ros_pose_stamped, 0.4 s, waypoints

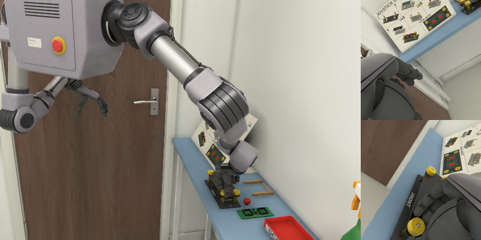R 251 -469 866, -1 -1 -100, 85 53 -2, 31, tips 15 24 124, 23 70 126, 5 69 125, -11 41 62, -27 38 57. L 320 189 1018, 0 -1 -100, -70 72 0, 96, tips 15 12 123, 26 -105 124, 5 -106 125, -16 -106 122, -40 -102 103. Base. Camera -721 -684 1484, 87 37 -34, 41 -91 6
right_pose: {position: {x: 0.2515, y: -0.4688, z: 0.8656}, orientation: {x: -0.485, y: -0.875, z: 0.006, w: 0.005}}
right_gripper: {position: 0.0305}
right_thumb: {thumb_x: 0.0154, thumb_y: 0.0241, thumb_z: 0.1242}
right_index: {index_x: 0.0225, index_y: 0.0701, index_z: 0.1256}
right_middle: {middle_x: 0.0050, middle_y: 0.0692, middle_z: 0.1252}
right_ring: {ring_x: -0.0115, ring_y: 0.0409, ring_z: 0.0617}
right_little: {little_x: -0.0271, little_y: 0.0376, little_z: 0.0569}
left_pose: {position: {x: 0.3197, y: 0.1894, z: 1.0184}, orientation: {x: 0.376, y: -0.927, z: 0.002, w: 0.001}}
left_gripper: {position: 0.0960}
left_thumb: {thumb_x: 0.0150, thumb_y: 0.0120, thumb_z: 0.1231}
left_index: {index_x: 0.0259, index_y: -0.1054, index_z: 0.1244}
left_middle: {middle_x: 0.0050, middle_y: -0.1062, middle_z: 0.1253}
left_ring: {ring_x: -0.0161, ring_y: -0.1064, ring_z: 0.1217}
left_little: {little_x: -0.0397, little_y: -0.1020, little_z: 0.1032}
base: {forward: 0.0000, left: 0.0000, turn_left: 0.000}

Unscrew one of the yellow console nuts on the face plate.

right_pose: {position: {x: 0.2525, y: -0.4662, z: 0.8652}, orientation: {x: -0.686, y: -0.727, z: 0.002, w: 0.001}}
right_gripper: {position: 0.0311}
right_index: {index_x: 0.0221, index_y: 0.0702, index_z: 0.1255}
right_middle: {middle_x: 0.0050, middle_y: 0.0696, middle_z: 0.1252}
right_ring: {ring_x: -0.0115, ring_y: 0.0398, ring_z: 0.0657}
right_little: {little_x: -0.0271, little_y: 0.0375, little_z: 0.0591}
left_pose: {position: {x: 0.3199, y: 0.1895, z: 1.0186}, orientation: {x: 0.376, y: -0.927, z: 0.002, w: 0.001}}
base: {forward: -0.0001, left: -0.0001, turn_left: 0.000}
